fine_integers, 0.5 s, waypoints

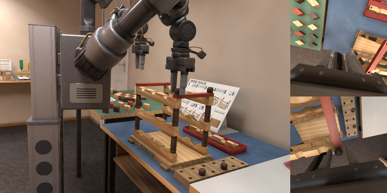R 366 -253 305, 0 0 -100, 28 -96 0, 42. L 330 238 352, 0 0 -100, 27 -96 0, 44. Base. Camera 44 -1050 439, 24 95 -19, 97 -24 5
36634,-25326,30458,-31089,-4359,38,4230,33007,23816,35248,-31102,-4352,36,4400,0,0,0

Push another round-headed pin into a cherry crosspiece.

36799,-25416,32061,-31078,-4376,51,4370,33035,23804,35247,-31100,-4353,41,4401,3,1,0
